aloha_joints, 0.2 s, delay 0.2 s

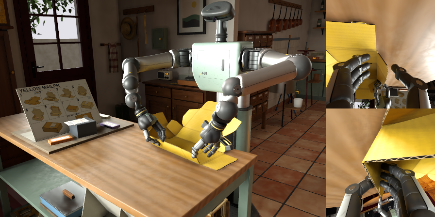R joints 85 31 -99 84 -56 24 -20, 552 -32 45, -15 55 -82, -95 13 27, 0, tips 0 -10 144, 23 9 146, 0 6 147, -23 2 144. L joints 91 48 -102 84 -62 28 -58, 574 212 64, -6 -50 -86, 99 -14 1, 49, tips 0 34 145, 23 -33 147, 0 -33 147, -23 -33 147. Torso joints 724. Base. Camera 1419 765 510, -72 -64 -25, -66 75 -3
[1.588, 0.842, -1.783, 1.471, -1.091, 0.486, -1.009, 0.39, 0.000, 0.034, 0.145, 0.023, -0.033, 0.147, 0.000, -0.033, 0.147, -0.023, -0.033, 0.147, 1.486, 0.548, -1.721, 1.474, -0.976, 0.420, -0.356, 0.00, 0.000, -0.010, 0.144, 0.023, 0.009, 0.146, 0.000, 0.006, 0.147, -0.023, 0.002, 0.144, 0.724, 0.000, 0.000, 0.000]

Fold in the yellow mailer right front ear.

[1.520, 0.813, -1.773, 1.494, -1.028, 0.425, -0.968, 0.40, 0.000, 0.036, 0.145, 0.023, -0.033, 0.147, 0.000, -0.033, 0.147, -0.023, -0.033, 0.147, 1.485, 0.549, -1.722, 1.476, -0.973, 0.415, -0.357, 0.00, 0.000, 0.010, 0.133, 0.023, -0.002, 0.141, 0.000, -0.009, 0.140, -0.023, -0.004, 0.141, 0.724, 0.000, 0.000, 0.000]
